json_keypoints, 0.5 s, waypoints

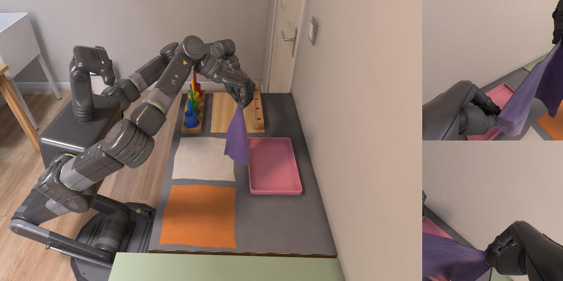R 603 33 365, 23 -10 -97, 97 14 22, 0, tips 16 45 124, 22 54 127, 5 50 126, -12 46 122, -28 49 109. L 597 191 248, -10 -54 -84, -98 22 -2, 0, tips 14 -43 125, 26 -48 125, 6 -50 125, -10 -43 56, -22 -42 51. Base. Camera 633 -726 891, -12 73 -67, 99 14 -4
{"right": {"points": [575.1, 45.6, 480.8, 593.6, 31.8, 362.6, 612.9, 34.6, 367.0], "thumb": [15.9, 45.0, 124.3], "index": [22.1, 53.6, 126.6], "middle": [4.6, 50.1, 126.2], "ring": [-12.2, 46.3, 122.0], "little": [-27.9, 49.3, 109.4]}, "left": {"points": [609.4, 256.0, 348.3, 587.6, 193.7, 247.6, 607.1, 189.3, 248.1], "thumb": [13.9, -43.0, 124.8], "index": [26.2, -47.8, 124.9], "middle": [5.7, -50.5, 125.2], "ring": [-10.0, -43.4, 55.6], "little": [-21.7, -41.6, 50.8]}, "base": [0.0, 0.0, 0.000]}

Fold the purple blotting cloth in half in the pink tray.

{"right": {"points": [587.7, 28.1, 434.5, 598.5, 21.3, 314.8, 617.9, 24.9, 318.0], "thumb": [19.2, 76.8, 106.9], "index": [19.0, 31.8, 116.6], "middle": [5.4, 38.2, 119.8], "ring": [-12.2, 46.4, 122.0], "little": [-27.8, 49.3, 109.4]}, "left": {"points": [597.6, 246.5, 368.2, 588.2, 212.9, 252.9, 607.9, 209.3, 254.1], "thumb": [19.3, -76.7, 107.9], "index": [18.1, -33.0, 118.2], "middle": [4.9, -34.6, 115.6], "ring": [-10.0, -43.1, 55.6], "little": [-21.0, -40.8, 51.6]}, "base": [0.1, 0.0, 0.000]}
